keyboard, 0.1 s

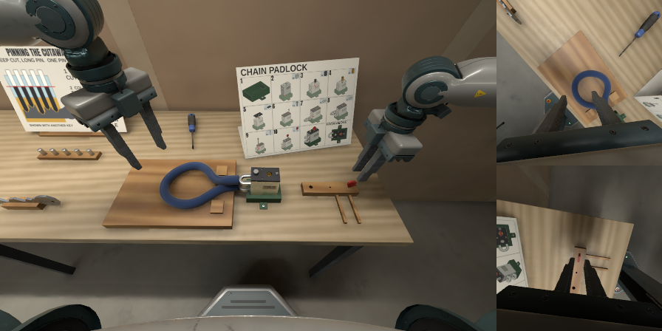R 317 421 325, -1 100 0, 1 0 -100, 24. L -232 315 300, 0 100 0, 51 0 86, 62. Base. Head 0 50. Camera 518, 0 77 64, 100 0 0

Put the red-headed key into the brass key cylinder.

R> a1 f2 s1
